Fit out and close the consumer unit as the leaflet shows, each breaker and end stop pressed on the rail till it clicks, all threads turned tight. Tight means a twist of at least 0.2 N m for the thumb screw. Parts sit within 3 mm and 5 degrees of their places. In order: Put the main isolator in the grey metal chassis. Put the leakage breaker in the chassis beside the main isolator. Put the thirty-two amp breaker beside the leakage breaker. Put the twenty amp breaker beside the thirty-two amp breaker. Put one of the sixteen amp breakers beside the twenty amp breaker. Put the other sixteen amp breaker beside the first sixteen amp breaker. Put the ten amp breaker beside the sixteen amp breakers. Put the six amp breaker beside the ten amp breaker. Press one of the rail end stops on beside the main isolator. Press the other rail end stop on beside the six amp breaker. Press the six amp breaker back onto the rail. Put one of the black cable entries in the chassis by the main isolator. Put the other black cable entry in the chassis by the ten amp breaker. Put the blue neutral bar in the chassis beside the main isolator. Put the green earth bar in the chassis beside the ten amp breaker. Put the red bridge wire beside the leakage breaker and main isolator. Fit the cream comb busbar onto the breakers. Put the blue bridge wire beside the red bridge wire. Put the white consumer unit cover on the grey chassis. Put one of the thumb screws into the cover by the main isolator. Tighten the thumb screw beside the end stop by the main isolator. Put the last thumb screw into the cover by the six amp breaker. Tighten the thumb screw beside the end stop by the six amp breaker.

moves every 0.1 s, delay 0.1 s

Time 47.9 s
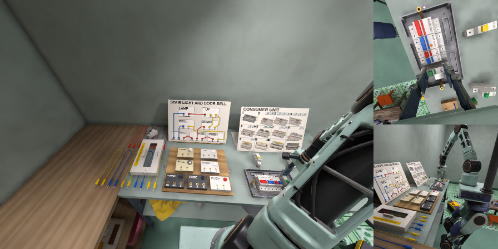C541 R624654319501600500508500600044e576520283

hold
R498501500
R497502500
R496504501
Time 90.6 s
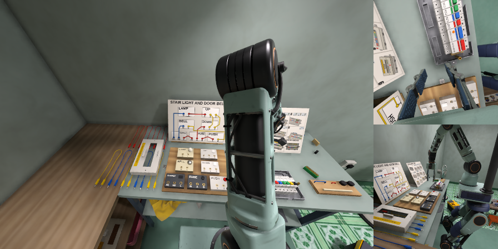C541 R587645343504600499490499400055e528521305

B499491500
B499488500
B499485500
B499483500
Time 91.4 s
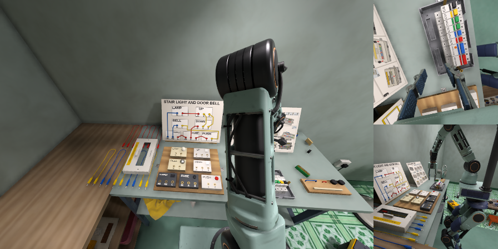C541 R587645343504600499490499400055e527521306

B497472500
B497470500
B498468500
B498466500
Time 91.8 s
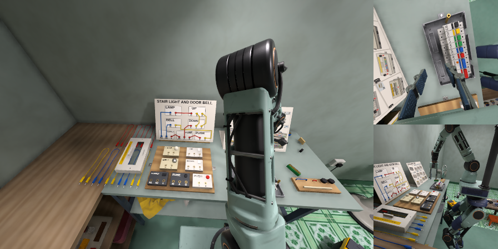C541 R587645343504600499490499400055e529521305

B497465500
R500500500 B496464500
B497464500
B497463500
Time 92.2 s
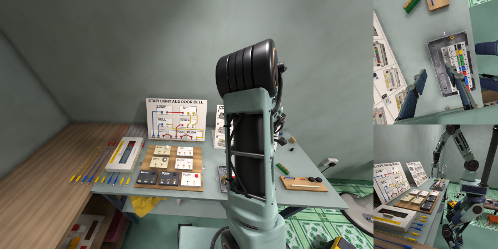C541 R587645343504600499490499400055e527521306

B497461500
B497461500
B497461500
B496461500
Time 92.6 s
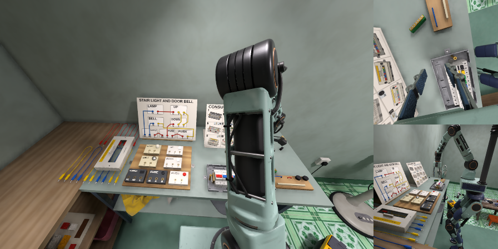C541 R587645343504600499490499400055e527521306

B496461500
B497461500
B497461500
B497462500
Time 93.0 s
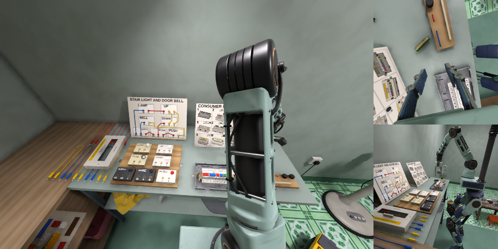C541 R587645343504600499490499400055e529521305

B497463500
B497465500
B497466500
B497467500
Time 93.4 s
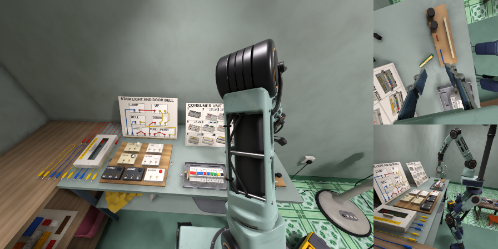C541 R587645343504600499490499400055e529521305

B497468500
B497470500
B498472500
B498474500
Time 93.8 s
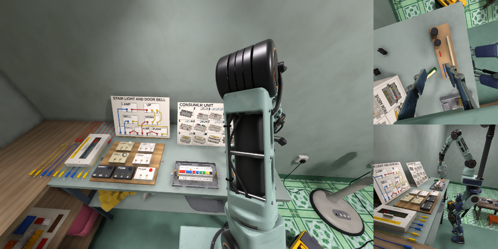C541 R587645343504600499490499400055e527521306

B498476500
B498479500
B498481499
B499483499
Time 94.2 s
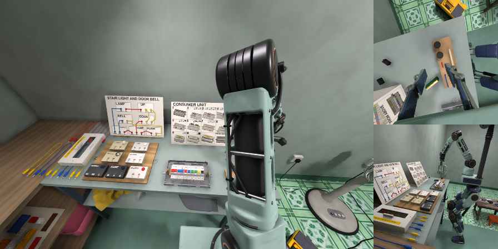C541 R587645343504600499490499400055e528521305

B499486500
B499489501
B499491500
B500494500
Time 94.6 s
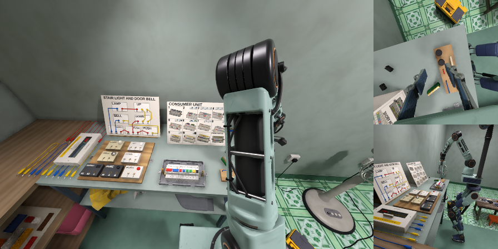C541 R587645343504600499490499400055e527521306

B500497500
hold
hold
hold
